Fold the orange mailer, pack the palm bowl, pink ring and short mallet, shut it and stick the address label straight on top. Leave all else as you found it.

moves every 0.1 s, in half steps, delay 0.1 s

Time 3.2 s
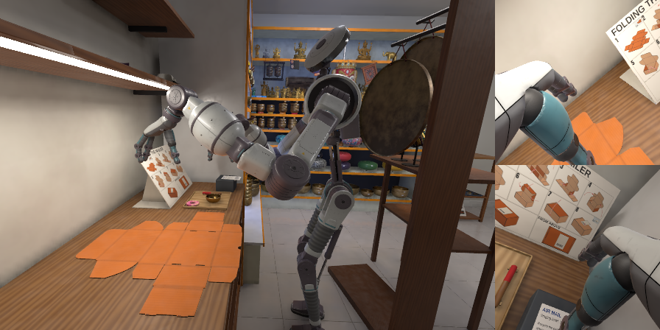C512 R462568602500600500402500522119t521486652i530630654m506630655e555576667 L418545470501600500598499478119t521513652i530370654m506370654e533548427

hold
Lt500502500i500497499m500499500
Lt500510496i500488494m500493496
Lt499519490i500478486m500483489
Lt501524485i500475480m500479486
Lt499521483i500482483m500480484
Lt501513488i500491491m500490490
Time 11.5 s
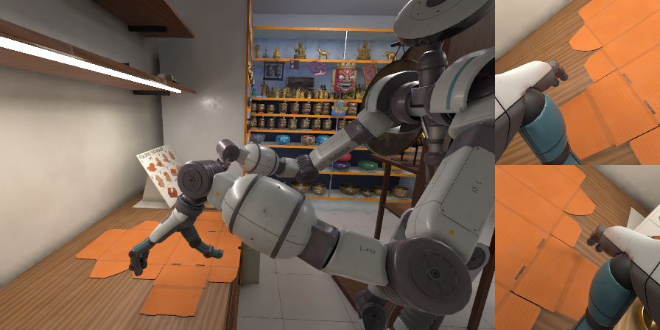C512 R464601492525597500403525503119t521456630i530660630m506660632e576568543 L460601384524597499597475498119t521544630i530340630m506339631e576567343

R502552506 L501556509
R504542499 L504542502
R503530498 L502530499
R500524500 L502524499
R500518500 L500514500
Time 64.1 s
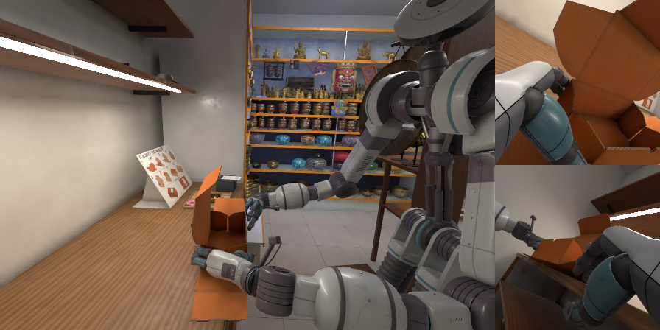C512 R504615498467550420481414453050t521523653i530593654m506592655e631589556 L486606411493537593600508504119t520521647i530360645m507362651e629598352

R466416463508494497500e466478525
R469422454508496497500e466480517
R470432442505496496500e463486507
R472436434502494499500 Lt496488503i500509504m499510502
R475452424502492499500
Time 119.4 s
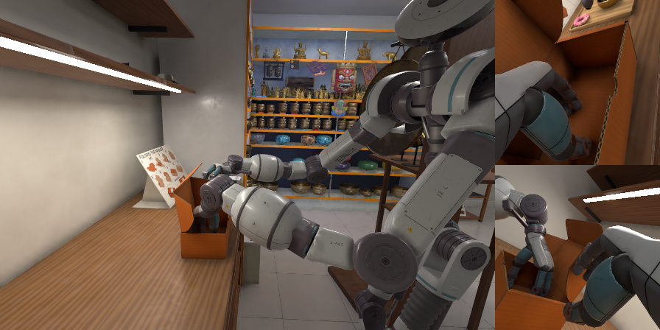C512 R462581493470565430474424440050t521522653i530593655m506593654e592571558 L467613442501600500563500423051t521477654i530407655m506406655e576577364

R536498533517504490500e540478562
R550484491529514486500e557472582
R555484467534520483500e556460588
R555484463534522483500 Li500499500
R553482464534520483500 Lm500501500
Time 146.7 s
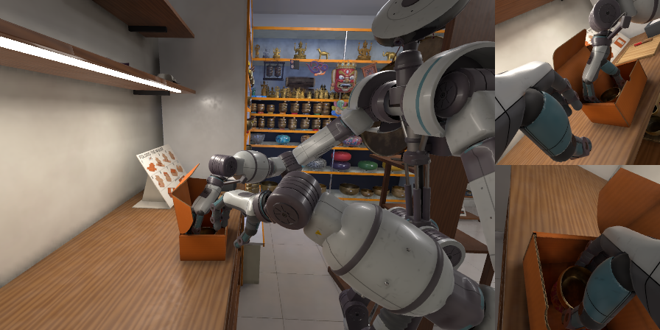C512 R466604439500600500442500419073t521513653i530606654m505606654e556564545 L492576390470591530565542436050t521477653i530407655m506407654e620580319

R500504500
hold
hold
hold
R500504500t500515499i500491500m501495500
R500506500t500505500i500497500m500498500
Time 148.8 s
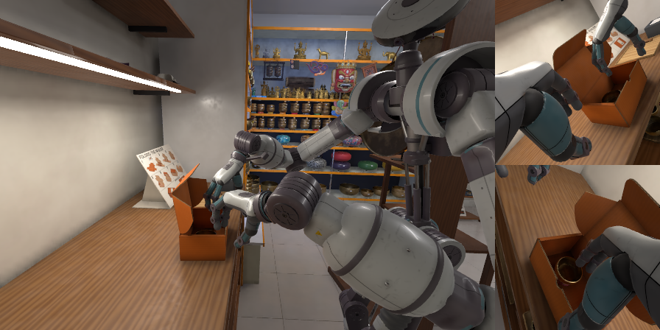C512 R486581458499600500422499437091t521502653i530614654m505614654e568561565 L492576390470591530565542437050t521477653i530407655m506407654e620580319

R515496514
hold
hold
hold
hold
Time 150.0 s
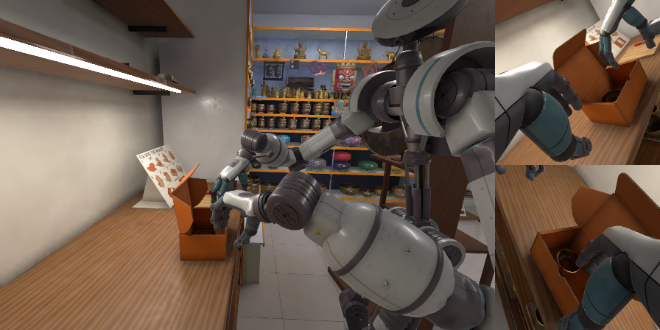C512 R488580460500600500421500439090t521502653i530614654m505612654e569560567 L492576390470591530565542437050t521477653i530407655m506407654e620580319

Rt500487499i493510499m502447453
Rt500488498i494510498m503461447
hold
Rm501496485
Rm500499495
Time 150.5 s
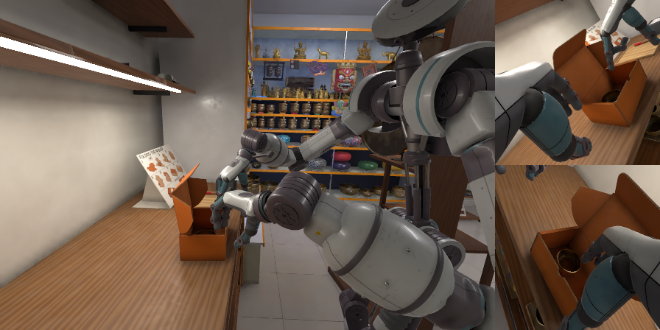C512 R488580460500600500421500439086t521486652i522629653m508555597e569560567 L492576390470591530565542437050t521477653i530407655m506407654e620580319

Rm500500497
R501500502500502500500t500501501i499493502
R501502522500514500500t500505501i499489502
R502504548500530500500t500508501i500487501
R501506563500538500500t500510501i500489500
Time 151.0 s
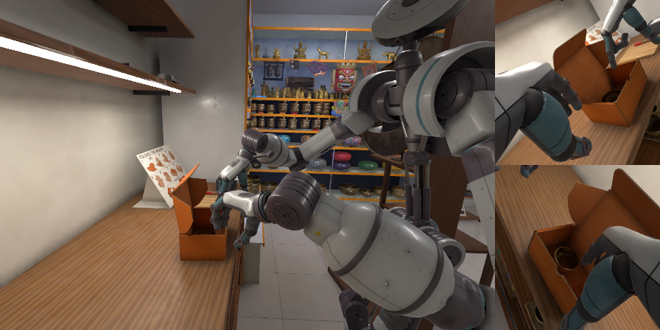C512 R488581464500600500415500448076t521490652i521618655m508555593e572561569 L492576390470591530565542437050t521477653i530407655m506407654e620580319

R504506566500540500500t500511501i500490500e536500529
R504506566500542500500t500509501i500490500e534498527
R503506565501542502500i500489495
R500508564503542500500t500503498i501490489
R501508563503540500500t500505499i502491485
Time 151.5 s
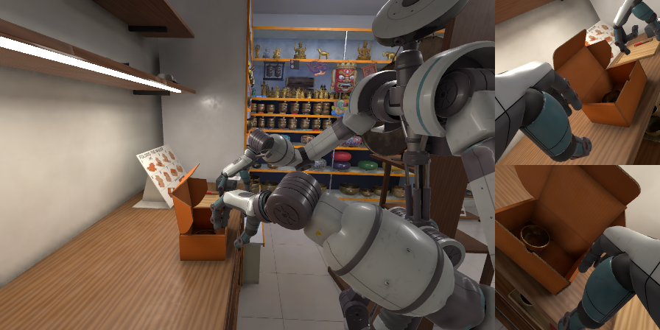C512 R488582481500600499402500482054t521502654i522600649m508555593e581561575 L492576390470591530565542437050t521477653i530407655m506407654e621580319

R503506565502540499500t500508500i503492486
R502506568502540499500t500508498i502491491
R499508567503542500500t501510492i502490496
R494510566503542500500t502512484i501490499
R488510568503540500500t502511482i501495500e512500506
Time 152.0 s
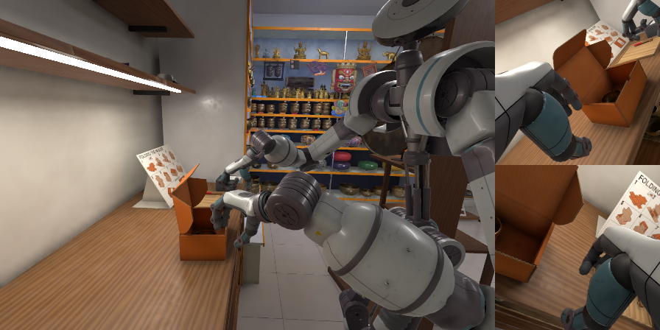C512 R488584499500600499402500519031t523518646i525585635m508555593e588563578 L492576390470591530565542437050t521477653i530407655m506407654e621580319

R482512570503540500500t501510488i500497500e506500505
R474514573503542500500t500510494e503502500
R468518575502542499500t500509498
R462514577501540502500t500507499i500499500
R462518577503540500500t500503500
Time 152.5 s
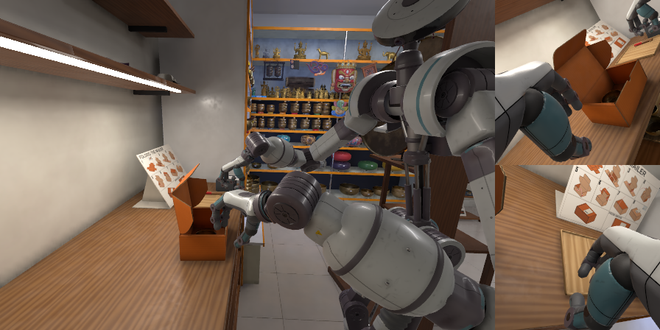C512 R481588518500600499415501553015t524533633i526582635m508555593e589563578 L492576390470591530565542437050t521477653i530407655m506407654e620580319

R462520577503540500500t500502500
R459518577503542500500t500498500i500499500e481504487
R459518577503542500500t501500499i501497499m500500499e478502486
R459518577503540500500t500501500i500500501m500499500e475502483
R459518577501540502500t500501500i500499500m500500499e476502480
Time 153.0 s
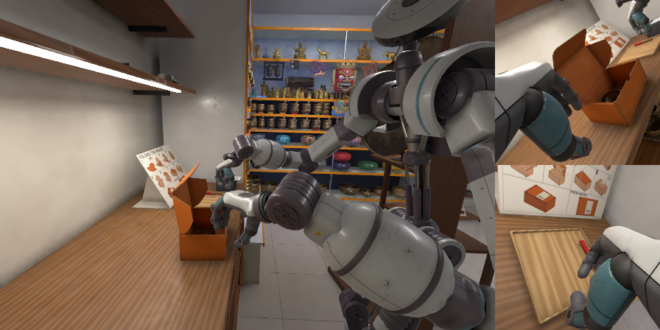C512 R471593538500600499440501580013t524534632i526580635m509554592e585565575 L492576390470591530565542437050t521477653i530407655m506407654e620580319

R459518577501540502500t500501501i499502501m500500501e472500478
R459518577503542500500i500501500e466498477
R459518579503542500500
R459520577502540499500
R459516577503540500500
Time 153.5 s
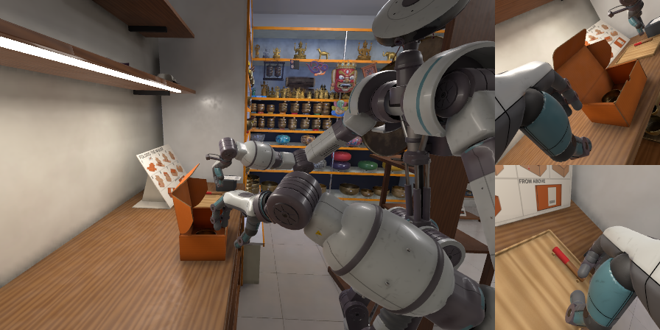C512 R461597559501600499473501596013t524535633i526581635m509554593e577564569 L492576390470591530565542436050t521477653i530407655m506407654e620580319

R459516577501540502500
R461518575501540502500
R473512552503528500500
R488506521
hold
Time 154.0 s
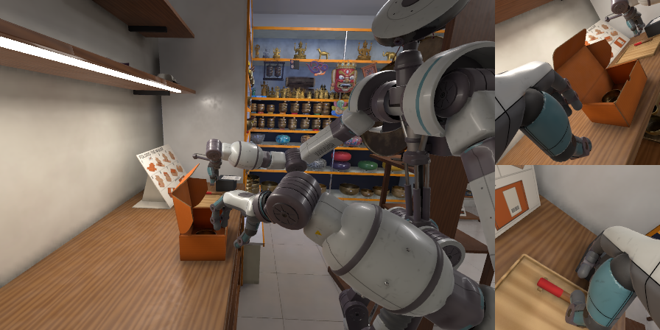C512 R454601573501600499500501600013t524535633i526581635m509554593e567562563 L492576390470591530565542436050t521477653i530407655m506407654e620580319

hold
R500498500
hold
R497500500
R496500501
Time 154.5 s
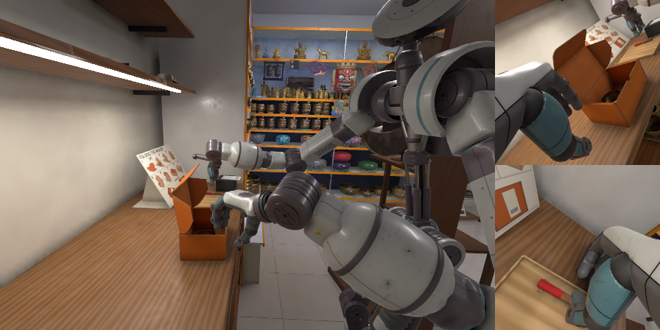C512 R454601573500600500500500600013t524535633i526581635m509554593e567562563 L492576390470591530565542437050t521477653i530407655m506407654e620580319

hold
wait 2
Rt503505506i503495502m499497501
Rm499502507
Rt502506505i502495502m499502507
Rt501507503i502494501m500503507
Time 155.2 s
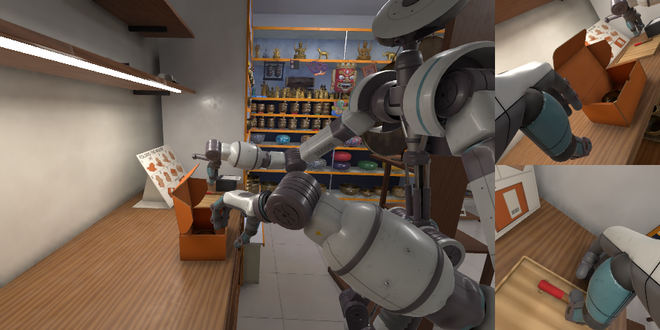C512 R453601573500600500500500600006t527539639i529577637m508554597e567562563 L492576390470591530565542437050t521477653i530407655m506407654e620580319

Rt500505503i502494501m500503507
Rt499502503i501494501m500504507
Rt499499503i500494501m500504507
Rt499498503i499494501m500504507
Rt499498503i499494500m500503506
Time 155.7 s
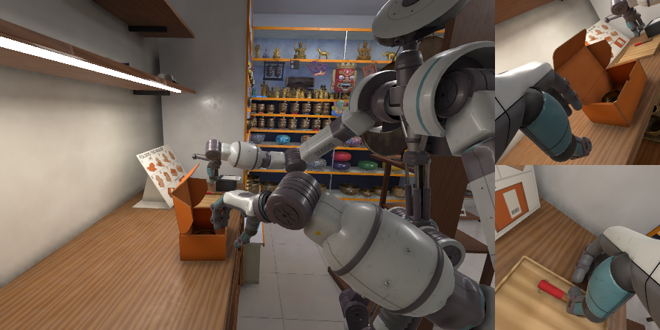C512 R453601573500600500500500600000t526543643i530568639m508560609e567562563 L492576390470591530565542437050t521477653i530407655m506407654e620580319

Ri500494500m500501505
Rt499499502i500495500m500500504
Rt500499502i500497501m500500504
Rt500499502i500500502m500500504
Rt500498502i500502503m500500504
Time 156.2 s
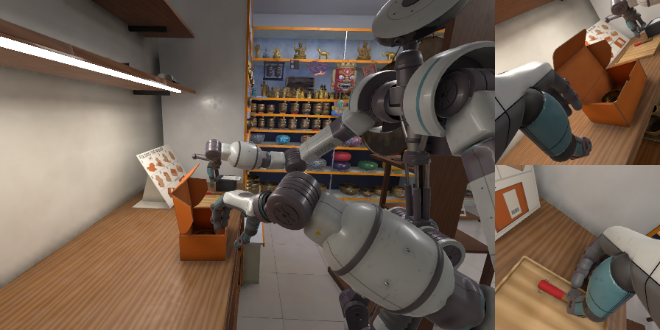C512 R453601573500600500500500600000t525541647i530561640m508561617e567562563 L492576390470591530565542437050t521477653i530407655m506407654e620580319

Ri500502503m499500504
R502500499t499498501i500502503m499500504
Rt499499501i500502503m500501504
Rt498499501i500503503m500501504
Rt498497502i500503503m500501504
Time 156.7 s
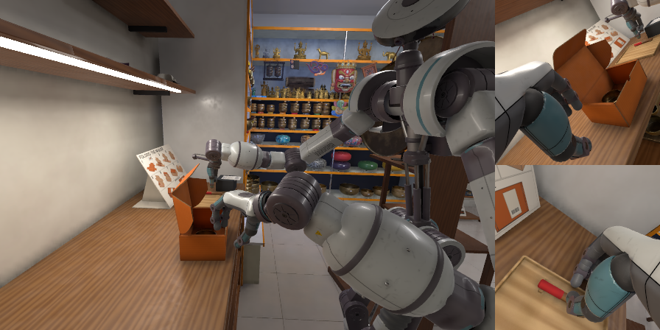C512 R453601573500600500500500600004t524538649i530564645m507562623e567562563 L492576390470591530565542437050t521477653i530407655m506407654e620580319

Rt498496503i500503503m500500504
Rt499495503i500506503m500496501
Rt499496502i500506503m500502504
Ri500505503m500504505
Ri500504502m500505505
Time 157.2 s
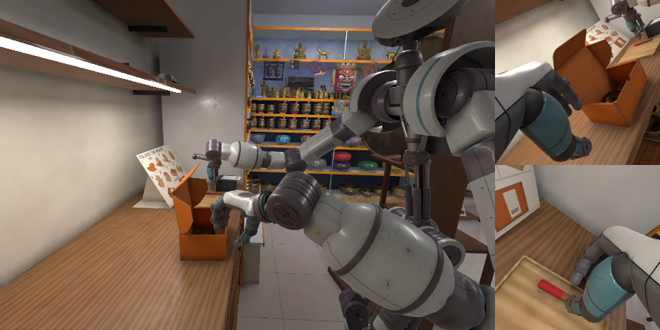C512 R453601573500600500500500600014t522532653i530572650m507562629e567562563 L492576390470591530565542437050t521477653i530407655m506407654e620580319

Ri500503502m500503504
Ri500504502m500501504
Rm500501504
Ri500503502m499501504
Ri500502501m499502504
Rm500502504
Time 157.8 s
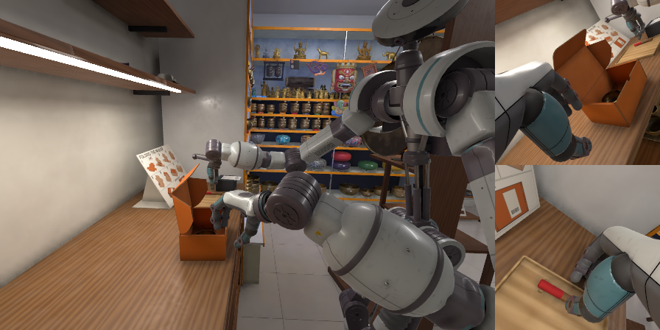C512 R453601573500600500500500600021t521532653i530579654m507567638e567562563 L492576390470591530565542437050t521477653i530407655m506407654e620580319

Rm500502504
Rm500502504
Rm500502503
R502504499m500502503
R503508498m500503503
R505514496m500503503e505502504
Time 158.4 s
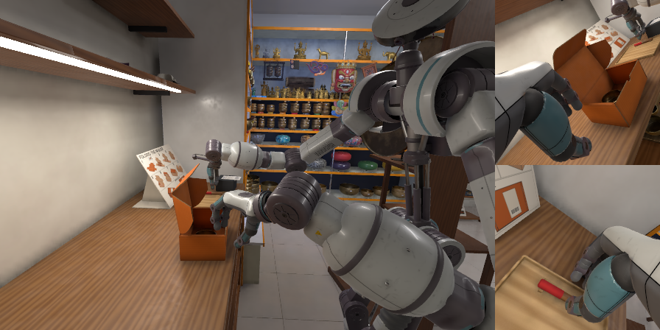C512 R454601573500600500500500600023t521532653i530579654m506571646e568562563 L492576390470591530565542437050t521477653i530407655m506407654e620580319

R505514496m500502503
R505514496m500502503
R504514495m500502503
R505516496m500502503
R503516498m500503503
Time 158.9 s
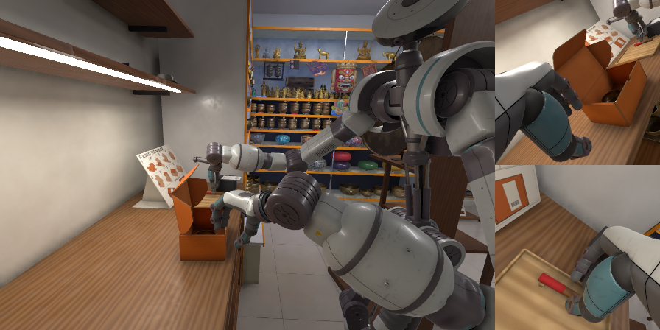C512 R455605572500600500500500600025t521532653i530579654m506575651e569563563 L492576390470591530565542437050t521477653i530407655m506407654e620580319

R502518499m499503503
R500518500m499503503
R500520500
R500518500m500501501
R500514500
